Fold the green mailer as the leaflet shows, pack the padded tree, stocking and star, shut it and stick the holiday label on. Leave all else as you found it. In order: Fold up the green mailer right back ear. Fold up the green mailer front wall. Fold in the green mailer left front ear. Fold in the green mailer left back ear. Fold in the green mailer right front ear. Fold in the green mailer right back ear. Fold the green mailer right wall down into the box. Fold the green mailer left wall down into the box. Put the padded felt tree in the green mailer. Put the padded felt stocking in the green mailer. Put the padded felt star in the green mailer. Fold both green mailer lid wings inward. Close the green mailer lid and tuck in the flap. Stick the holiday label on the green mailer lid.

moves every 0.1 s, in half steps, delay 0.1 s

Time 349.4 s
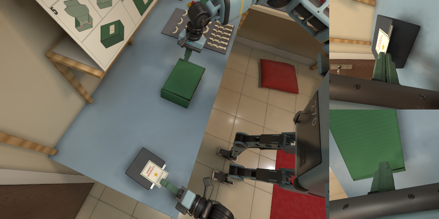C565 R533653388495599491411500546000e609578406 L502660252421535551529594482000e603655174

R495500498 L504412526488498479500
L507430547485496472500
L511452567481496469500e387494569
L515470582481496469500e388502599
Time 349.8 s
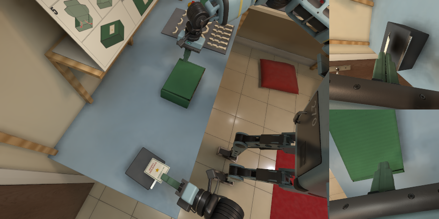C565 R532653388495599491411500545000e608578405 L503644261428554544547584473000e582651181

L516482592481494469500e391498619
L518486596481494469500e395482624
L517486601481494467500e397452612
L519490600481494467500e404430601
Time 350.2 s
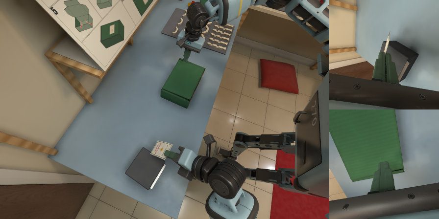C565 R532653388495599491411500545000e608578405 L506641279440572535564569466000e559647206

L519490600484496474500e421424590
L520492602489498483500e440428583
L519490604495498491500e454430576
L519492606e463432572
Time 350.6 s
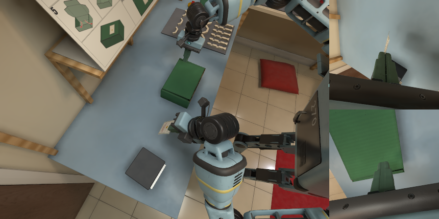C565 R532653388495599491411500545000e608578405 L511639304453585524576553462000e545631225

L527498603505500507500e474442559
L535504596509500518500e484454547
L540508592514502525500e493468548
L543510590515502527500e499476554
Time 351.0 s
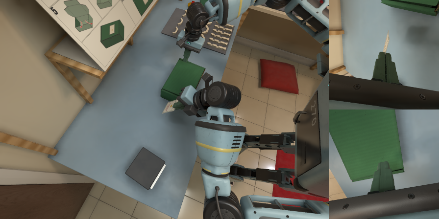C565 R532653388495599490411500545000e608578405 L516639323445580526571561464000e541620237

L543514590514500525500e502476561
L543512589514500525500e503462569
L542518587514502525500e507456574
L544520586514502525500e515454582
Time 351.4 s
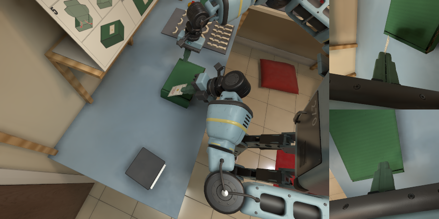C565 R532653388495599490411500545000e608578405 L527643345430562535556578472000e542613252

L543526584513500523500e526456591
L542530582511500524500e537462595
L542532580511500524500e549468599
L544536580513500523500e560476599
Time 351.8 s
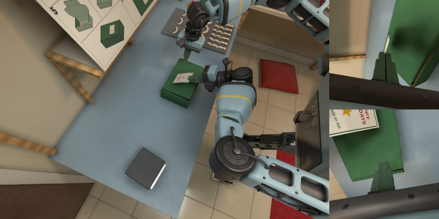C565 R532653388495599490411500545000e608578405 L535648361421548539542588478000e550605273

L532522556511500517500e549484571
L515510522
hold
hold
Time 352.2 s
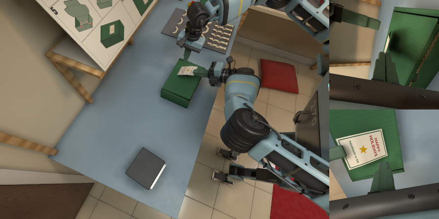C565 R532653388495599490411500545000e608578405 L540652370417537541533593484000e556603282

R500500500500500500510 L500514496
R499504496500500500509 L501528491
R487518473 L500536489
R479532450 L500532489
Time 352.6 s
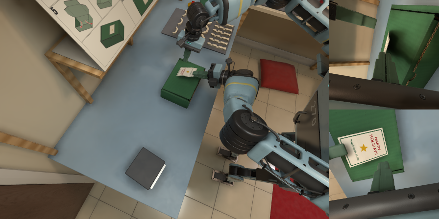C565 R532653387495599490411500545000e607579404 L540656369417537541534593484000e556605282

R479542450 L500520494
R484546465
R493546481
R498538494
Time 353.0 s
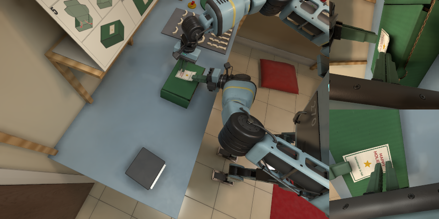C565 R528663378495599491411500545008e601584399 L540659368417537541534593484000e556607281

R499522498
hold
hold
hold
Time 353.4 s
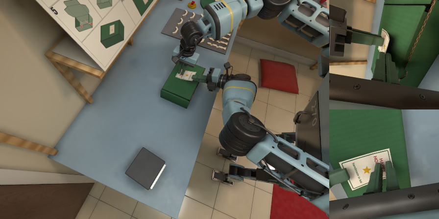C565 R528664377496599491411500545008e601585399 L540659368417537541534593484000e556607281

L500500500500502500512
hold
hold
hold
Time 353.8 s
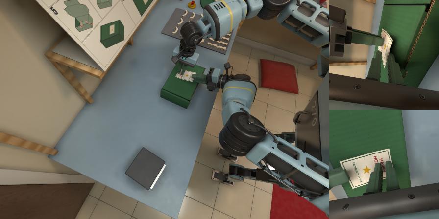C565 R528665377496599491411500545008e601585399 L540659368417537542533593483012e556607281

hold
hold
hold
hold
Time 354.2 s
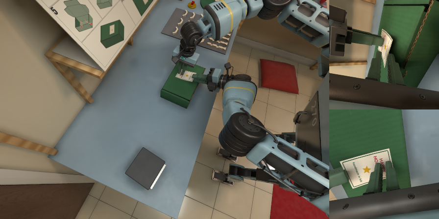C565 R528665377496599491411500545008e601585399 L540659368417537542533593483012e556607281

hold
L494500502
hold
hold
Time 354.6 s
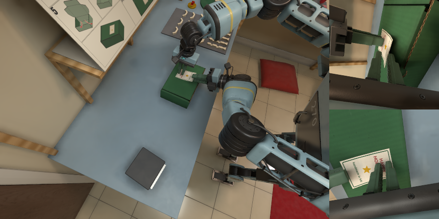C565 R528665377496599491411500545008e601585399 L540659368417537542533593483012e556607281

L498502501
hold
L510496494
L531484481
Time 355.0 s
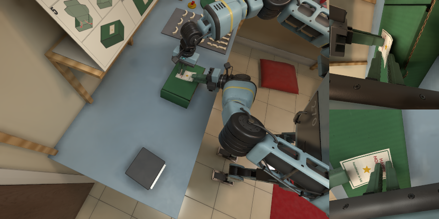C565 R528665377496599491411500545008e601585399 L541659367417537542533593483012e556607281

L542474471
L536466460e492458495
R499508498 L523464455496498495500e484442487
R499492498 L505466453492498486500e473448468
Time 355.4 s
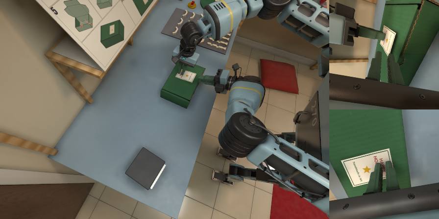C565 R528665377496600491411500545008e601585399 L548653360417538542534593483012e553599279

R512482493 L491472450489500476500
R536480482 L480472448485500473500
R542500480 L474478448486500473500
R524528489e507502508 L467480448485500472500
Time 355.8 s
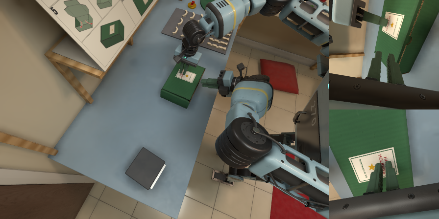C565 R533662375495599491411500545008e605581402 L546647349425555538549584475012e545591266

R506536498e494508496 L460482447485500472500
Re494506496 L458484446486500469500
R501514502 L455486444483498468500e478490425
R499492503 L453484445483500468500e482498430
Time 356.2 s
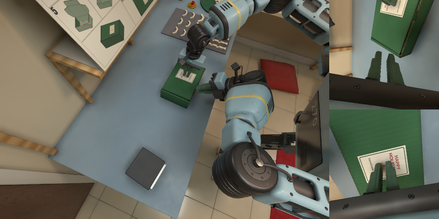C565 R535664374495599491411500545008e604581402 L537642336442576529568565466012e540587250

R515484494 L450484442483500468500e486492430
R541484480 L452484437483500466500
R543496477 L464480452487500473500
R527534487 L484496476492500486500
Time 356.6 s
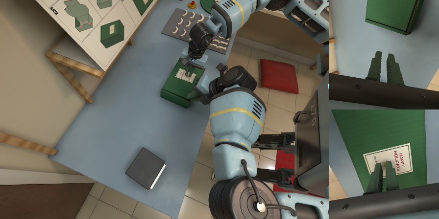C565 R540662371495599491411500545008e608577405 L528638325459589521580546460012e537585237

R506540498
hold
hold
R499522503
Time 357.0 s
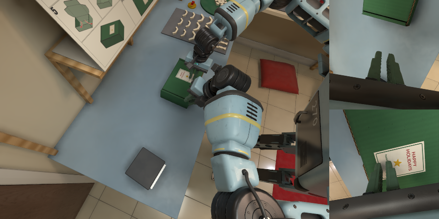C565 R542665370495599491411500545008e608579405 L527638323462591519581542459012e537585237

hold
hold
R499492503500500500540 L496502501500500500538
R500462506500500500540
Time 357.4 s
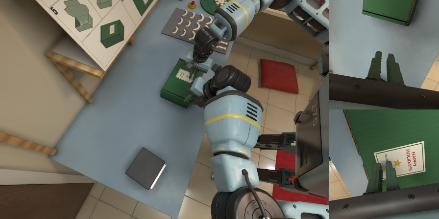C565 R542663370496599491411500545024e608578405 L527639323462591519581542459029e537585237

R510432526496500501533
R526418550493500505500
R541432572493500505500 L503498501
R548450585493500503500e579486549
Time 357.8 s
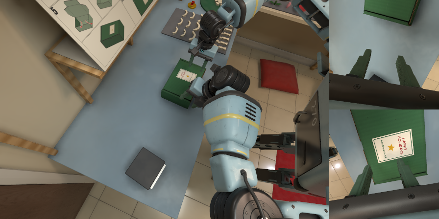C565 R548648382493599487411500545049e619573413 L527638323462591519581542459050e537585237

R548462591493500503500e583498548
R549466593493500503500e580504542
R550466592493500503500e578508536
R552468591493500503500e576512531
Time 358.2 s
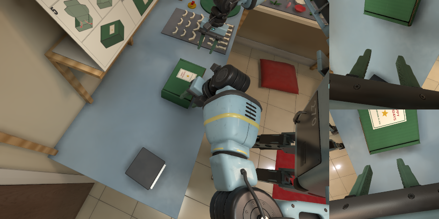C565 R558641400490598481411500545049e637573422 L527638323462591519581542459050e537585237

R553468593493500503500e569512525
R548472586493500503500e563512519
R529482553
hold
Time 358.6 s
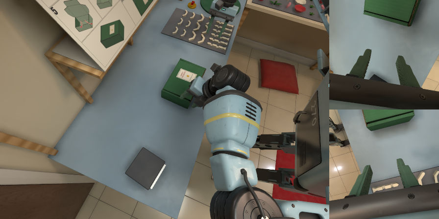C565 R567635416488596476411500545049e650575426 L527638324462591519581542459050e537585237

hold
hold
R500500500
hold
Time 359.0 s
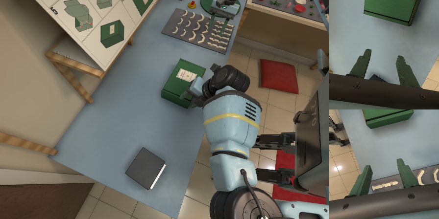C565 R567635416488597477411500545049e650575426 L526638323462591519581542459050e537585237

L502500499
R501500502 L504500499
hold
hold
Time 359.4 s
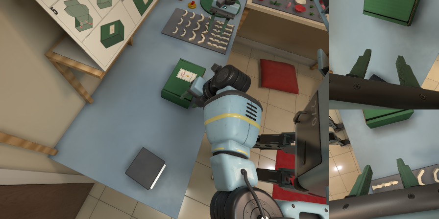C565 R567635417488597477411500545049e650575426 L527638323462591519581542459050e537585237

hold
L500500500
hold
hold
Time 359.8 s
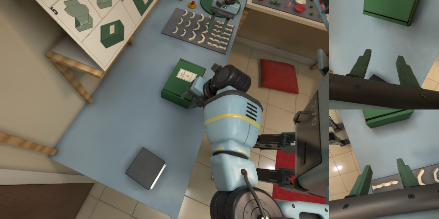C565 R567635417488597477411500545049e650575426 L527638323462591519581542459050e537585237

hold
hold
hold
hold
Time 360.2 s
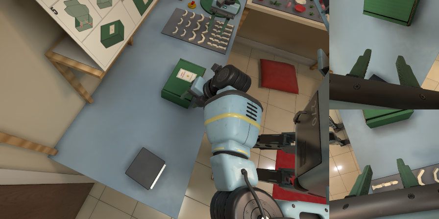C565 R567635417488597477411500545049e650575426 L527638323462591519581542459050e537585237

done
